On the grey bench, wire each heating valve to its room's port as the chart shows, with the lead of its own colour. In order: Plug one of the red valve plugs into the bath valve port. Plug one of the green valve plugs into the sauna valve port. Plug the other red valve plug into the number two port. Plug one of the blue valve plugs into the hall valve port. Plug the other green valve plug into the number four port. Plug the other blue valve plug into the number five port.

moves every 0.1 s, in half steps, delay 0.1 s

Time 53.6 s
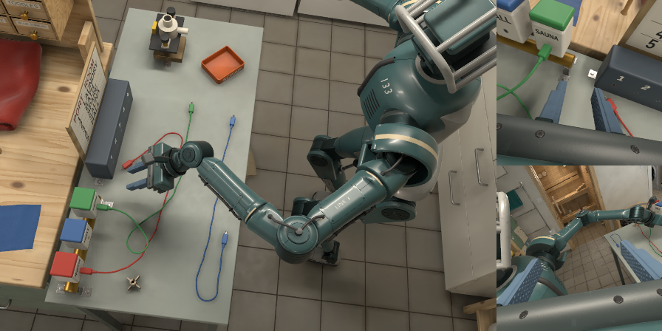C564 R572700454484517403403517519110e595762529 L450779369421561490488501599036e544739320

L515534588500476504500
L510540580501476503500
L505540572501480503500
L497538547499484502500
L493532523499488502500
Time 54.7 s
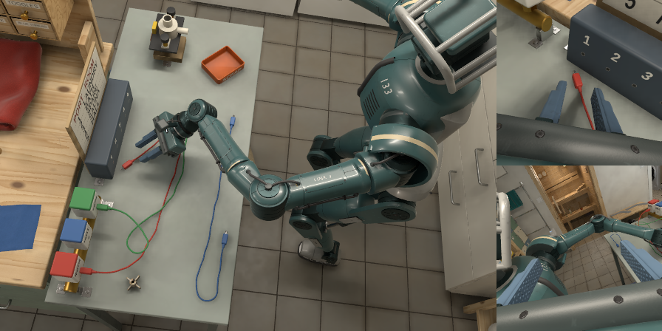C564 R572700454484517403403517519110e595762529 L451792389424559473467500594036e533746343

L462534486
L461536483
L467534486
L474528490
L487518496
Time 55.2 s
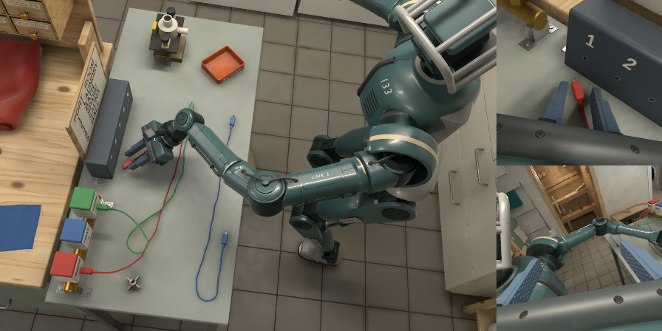C564 R572700454484517403403517519110e595762529 L442800386424559473466500594032e533750347

hold
hold
L500500500500500500468
hold
hold
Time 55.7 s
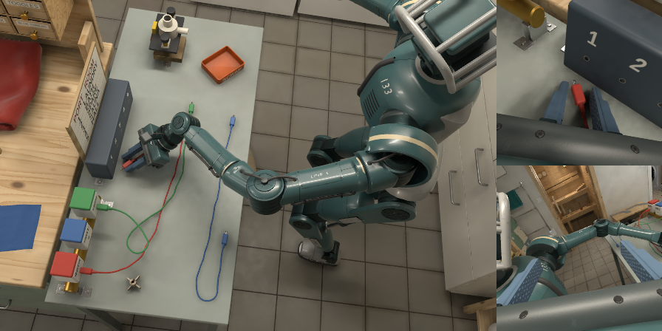C564 R572700454484517403403517519110e595762529 L441802385424559473466500594026e533751348

hold
hold
hold
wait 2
L509486500500504500500
L521472502500510500500
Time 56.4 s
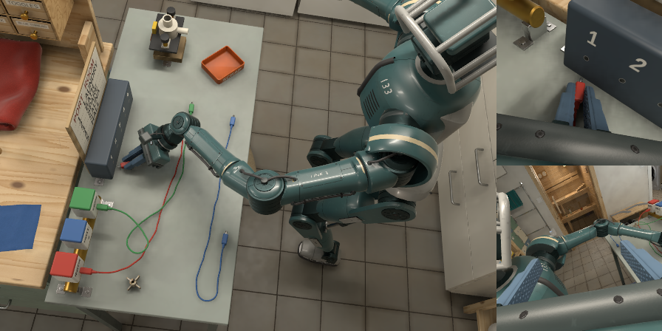C564 R572700454484517403403517519110e595762529 L441801385423559474468500595013e533751347

L532460502500520500500e510470447
L540460509500528500500
L548466517501532498500
L547474523501532498500
L524488529500532500500
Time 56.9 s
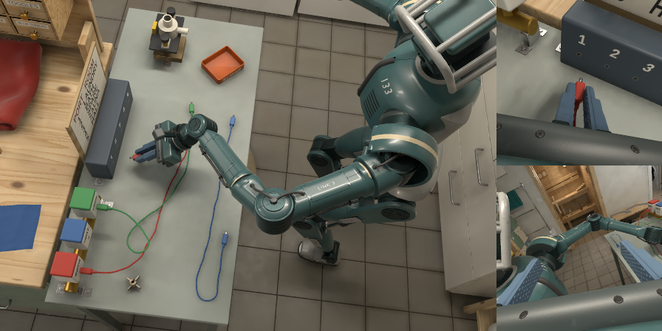C564 R572700454484517403403517519110e595762529 L451792388420559491488500599013e536745334

L496504531500530500500
L479510525500524500500
L478506514500516500500
L487502505500508500500
hold
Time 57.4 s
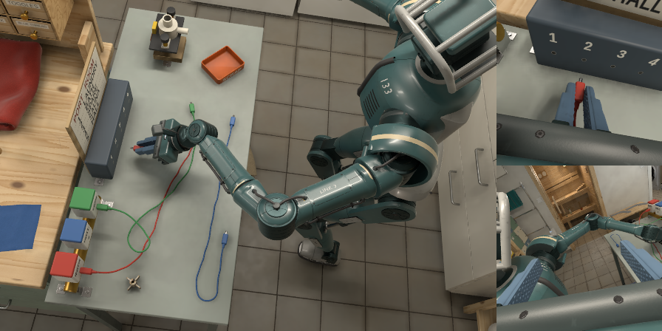C564 R572700454484517403403517519110e595762529 L449792394419559508510500600013e538745331

hold
hold
L484500501
L468500502
L462498504500498500500
L467498504
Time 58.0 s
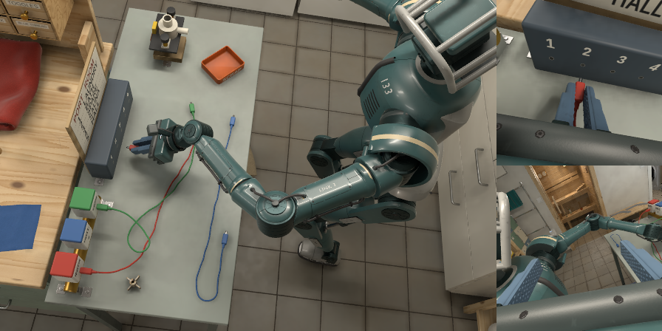C564 R572700454484517403403517519110e595762529 L446792394419559508510500599013e537745333

L474498503
L479500503
L481500502e495494515
L479498501
L474500503
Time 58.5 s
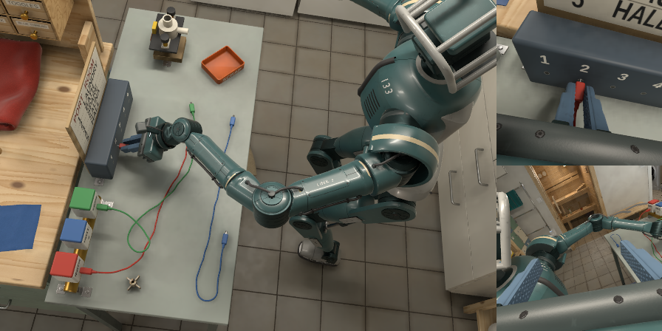C564 R572700454484517403403517519110e595762529 L440792395420559507509500600013e535745338

L472500502
L482500500
L491500500
L498500499
L503500499
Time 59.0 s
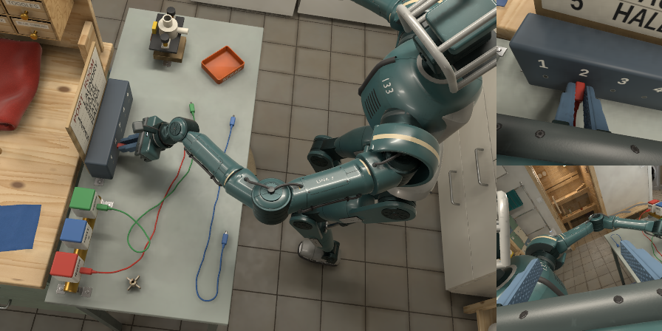C564 R572700454484517403403517519110e595762529 L438792395420560507509500600013e534745340

hold
hold
L503500499500500500523
hold
L503498499
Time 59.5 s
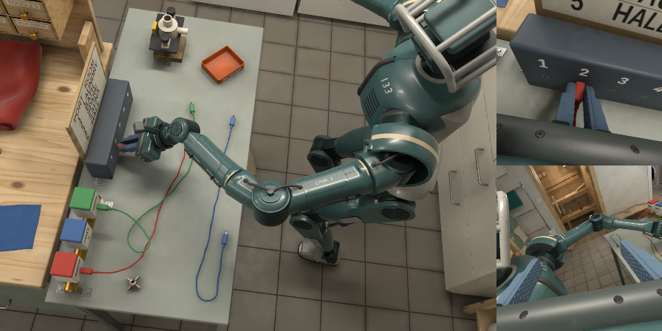C564 R572700454484517403403517519110e595762529 L439792395419559507509500600020e535745339

hold
hold
hold
L503498499
L516488499
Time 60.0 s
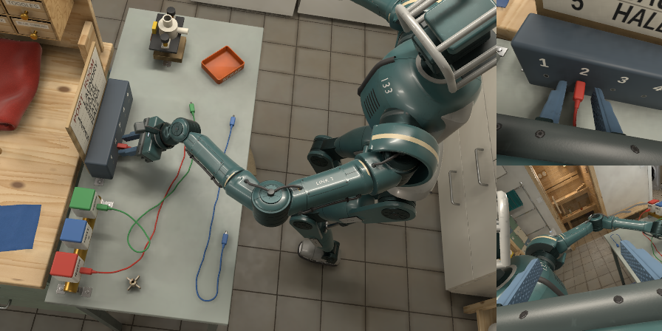C564 R572700454484517403403517519110e595762529 L439792395419559507509500600036e535745339

L536476495500502500500
L557470479498512499500
L571472459499522497500
L575478443499530497500
L574484436499534497500e571480396
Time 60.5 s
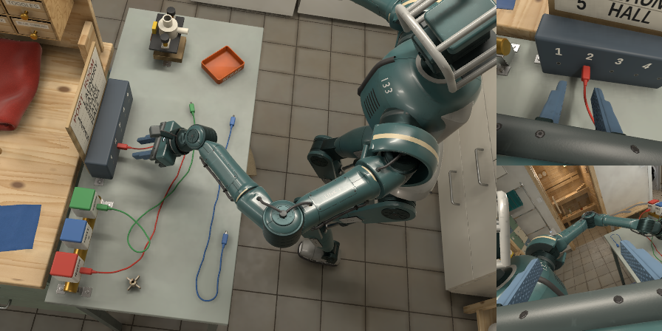C564 R572700454484517403403517519110e595762529 L454785387421559518523501597036e544741320

L574490431500536496500e581480404
L573492429498538495500
L572496426497538496500
L571500423499538497500
L569500422499538497500
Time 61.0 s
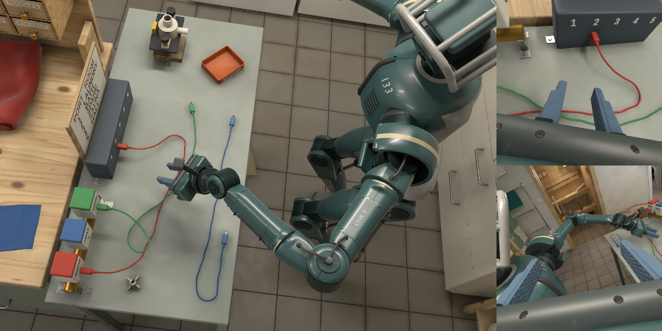C564 R572700454484517403403517519110e595762529 L473784368433562541554502584036e567738298

L568500420499538497500
L570500421499538497500
L567502422499538497500e572510475
L567504422497538496500e564514482
L571506419499538497500e558514486
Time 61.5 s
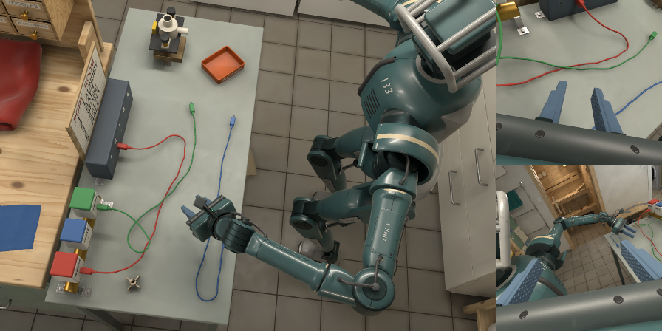C564 R572701454484517403403517519110e595762529 L492784347452565559579502561036e588740289

L571508419499538497500e552512490
L571512419499538497500e537510493
L566518423499538497500e524506496
L560524431499534497500e514504498
L546528451497526496500e504504500
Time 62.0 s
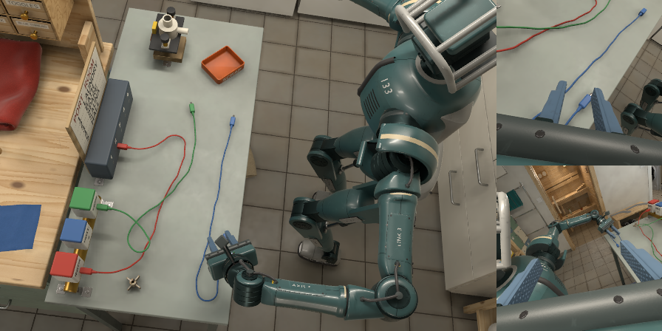C564 R572700454484517403403517519110e595762529 L508787329473565571594501535036e597742287

L528528474499518497500
L513518491
hold
L500500500498500499500
hold
